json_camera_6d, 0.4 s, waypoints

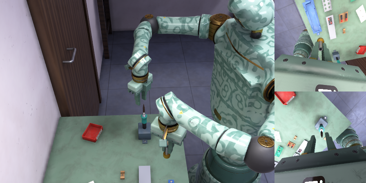R 16 36 1315, 3 74 67, 63 -53 56, 32. L 106 201 1061, 3 74 67, -87 -31 39, 11. Base. Camera 1932, -4 -75 -67
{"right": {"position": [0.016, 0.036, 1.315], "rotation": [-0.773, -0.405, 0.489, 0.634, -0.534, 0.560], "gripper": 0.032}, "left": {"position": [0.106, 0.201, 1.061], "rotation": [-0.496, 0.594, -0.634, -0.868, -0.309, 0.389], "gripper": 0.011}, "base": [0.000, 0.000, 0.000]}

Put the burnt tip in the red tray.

{"right": {"position": [0.018, 0.038, 1.317], "rotation": [-0.772, -0.405, 0.489, 0.634, -0.533, 0.560], "gripper": 0.032}, "left": {"position": [0.107, 0.201, 1.061], "rotation": [-0.496, 0.594, -0.634, -0.868, -0.310, 0.389], "gripper": 0.000}, "base": [0.000, 0.000, 0.000]}
